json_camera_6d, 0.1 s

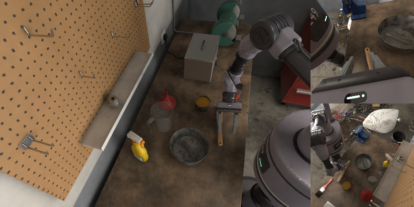R 356 135 978, -3 99 13, -98 -6 18, 58. Camera 965, -11 -61 -78
{"arm": {"position": [0.356, 0.135, 0.978], "rotation": [-0.181, 0.125, -0.976, -0.983, -0.056, 0.175], "gripper": 0.058}}

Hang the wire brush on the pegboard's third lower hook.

{"arm": {"position": [0.352, 0.110, 1.002], "rotation": [-0.181, 0.124, -0.976, -0.983, -0.056, 0.175], "gripper": 0.058}}
